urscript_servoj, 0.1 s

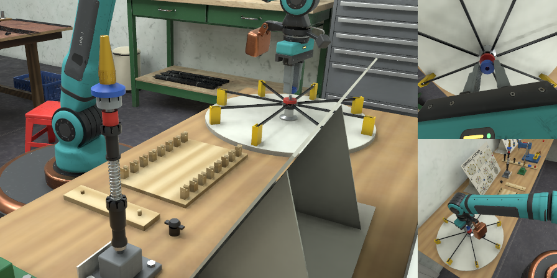R joints -24 12 97 0 72 -163, 701 287 90, 0 0 -100, 13 -99 0, 27. Camera 1351 -613 403, -67 63 -39, 68 73 2
servoj([-0.4209, 0.2030, 1.6861, 0.0032, 1.2498, -2.8534])
rq_move(191)

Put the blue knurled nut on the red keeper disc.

servoj([-0.4209, 0.2039, 1.6934, 0.0030, 1.2419, -2.8534])
rq_move(205)
